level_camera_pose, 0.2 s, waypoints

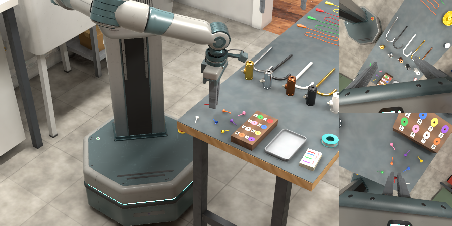R 115 1127 1520, -3 100 2, -34 1 -94, 11. L 351 873 1705, 0 100 0, 99 0 12, 128. Camera 1171, -2 61 79, 100 3 0
R529782630497600502466501406011 L588718676500600500599500512128

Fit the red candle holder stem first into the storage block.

R534779627515599498468503405009
